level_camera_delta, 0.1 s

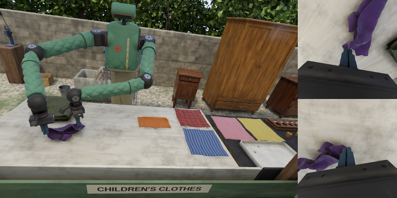R -533 686 691, 0 100 0, -91 0 -42, 2. L -379 673 782, 0 100 0, -61 0 79, 2. Base. Camera 1565, 6 48 87, 99 -12 0

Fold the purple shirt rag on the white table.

R499481502500517500502 L506483501500503500498 B500500500
